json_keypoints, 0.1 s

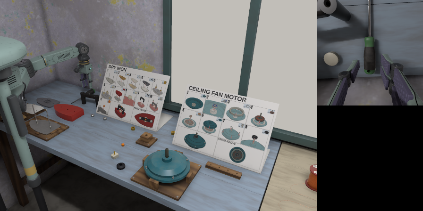R 842 20 856, 0 0 -100, 26 97 0, 44. Base. Camera -563 -962 1569, 83 29 -47, 32 -95 -2
{"arm": {"points": [841.7, 20.2, 975.6, 833.4, -10.9, 855.6, 850.1, 51.0, 855.6]}, "base": [0.0, 0.0, 0.000]}

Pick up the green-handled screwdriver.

{"arm": {"points": [842.2, 19.4, 963.6, 834.0, -11.7, 843.6, 850.6, 50.1, 843.5]}, "base": [-0.1, -0.2, 0.000]}
